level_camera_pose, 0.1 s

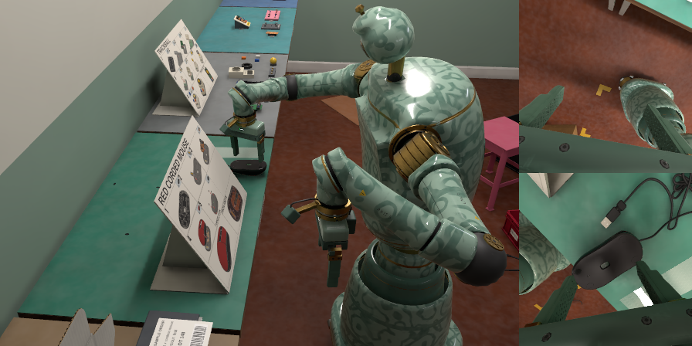R -42 831 1428, 6 100 4, -87 3 49, 82. L 133 706 788, 0 100 0, -4 0 100, 110. Base. Camera 903, 0 53 85, 100 1 0
R490708607506600504413503549082 L533677447500600500496500600110 B500500500

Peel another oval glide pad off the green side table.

R490708609506600504416502554082
